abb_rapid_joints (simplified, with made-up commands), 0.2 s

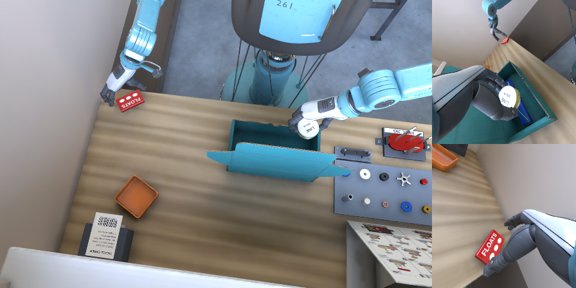R joints -9 40 17 123 13 -88 57, 382 -488 53, 0 0 -100, 62 -78 0, 96, tips 15 -12 123, 21 105 124, 4 106 125. L joints 105 42 -105 115 91 -41 -15, 447 73 167, 12 3 -99, -11 99 2, 51, tips 15 -13 125, 21 -78 125, 4 -78 125. Torso joints 268. Base. Camera 820 -118 969, -33 -6 -94, -17 99 0
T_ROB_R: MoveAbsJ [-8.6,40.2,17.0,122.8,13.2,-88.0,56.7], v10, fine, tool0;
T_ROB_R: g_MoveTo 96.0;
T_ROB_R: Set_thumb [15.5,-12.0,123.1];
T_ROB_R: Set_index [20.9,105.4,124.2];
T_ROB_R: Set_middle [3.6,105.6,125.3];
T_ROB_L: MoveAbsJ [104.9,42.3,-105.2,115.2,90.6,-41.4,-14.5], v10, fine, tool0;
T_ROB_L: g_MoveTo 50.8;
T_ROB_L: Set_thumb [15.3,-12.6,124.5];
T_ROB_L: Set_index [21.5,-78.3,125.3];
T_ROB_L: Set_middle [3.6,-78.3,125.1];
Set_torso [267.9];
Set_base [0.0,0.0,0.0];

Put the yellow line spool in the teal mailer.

T_ROB_R: MoveAbsJ [-9.0,39.2,15.7,121.3,11.4,-85.8,57.1], v80, fine, tool0;
T_ROB_R: g_MoveTo 95.5;
T_ROB_R: Set_thumb [15.6,-12.0,123.3];
T_ROB_R: Set_index [20.8,106.0,124.6];
T_ROB_R: Set_middle [3.7,105.9,125.3];
T_ROB_L: MoveAbsJ [100.6,37.8,-107.6,111.9,87.3,-36.4,-17.4], v300, fine, tool0;
T_ROB_L: g_MoveTo 36.2;
T_ROB_L: Set_thumb [16.3,-32.4,121.6];
T_ROB_L: Set_index [21.0,-66.2,123.4];
T_ROB_L: Set_middle [3.9,-70.3,123.4];
Set_torso [268.9];
Set_base [0.2,0.2,0.0];
